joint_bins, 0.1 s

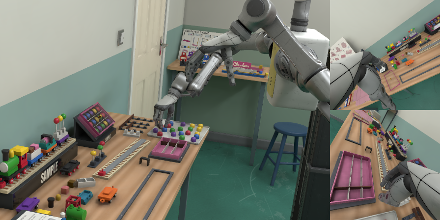R joints 53 70 -92 112 37 -16 35, 565 -244 87, 3 6 -100, 63 77 7, 18, tips 16 34 134, 25 68 135, 7 68 135, -11 43 71. L joints -28 77 71 133 96 -95 26, 350 541 506, 0 0 -100, -100 0 0, 104, tips 9 10 133, 25 -112 135, 6 -113 135, -11 -113 131. Torso joints 834. Base. Camera 324 1904 802, 11 -95 -28, -99 -13 8

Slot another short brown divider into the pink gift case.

123 127 137 123 125 121 137 43 128 128 128 128 128 128 128 128 128 128 128 128 128 128 128 128 128 128 128 255 128 128 128 128 128 128 128 128 128 128 128 128 128 128 128 128
